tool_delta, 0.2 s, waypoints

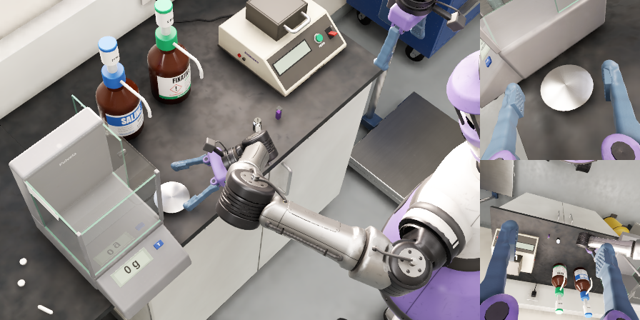R 337 1031 912, 0 100 0, -70 0 -71, 100. L -98 1482 855, -88 39 -28, -30 0 95, 100. Camera 1541, 2 85 53, 100 -3 0

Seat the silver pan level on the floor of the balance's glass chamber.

R500501500 L489500520
